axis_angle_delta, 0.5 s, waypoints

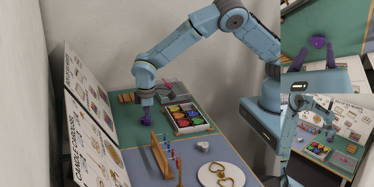R 616 25 50, 0 0 -100, 14 99 0, 56. Camera 878 1160 745, -18 -87 -46, -97 23 -4

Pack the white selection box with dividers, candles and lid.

position: -0.1 -0.2 -1.9; rotation: -0.01 0.01 1.00 1.4; gripper: 1.6
